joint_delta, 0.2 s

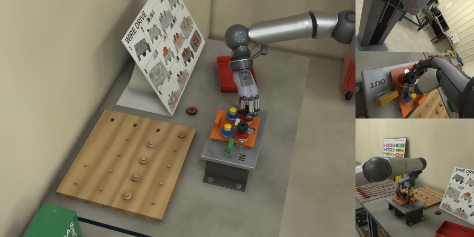R joints 133 62 43 86 -35 -88 -98, 436 -267 151, 0 0 -100, -35 94 0, 35, tips 12 15 104, 20 63 105, 5 63 105, -8 34 55. Torso joints 694. Base. Camera 534 732 1075, 7 -71 -70, -99 -10 1

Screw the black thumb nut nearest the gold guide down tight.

R435400530424483354239488t500506500i500494500m500494500r500500501 B500500500
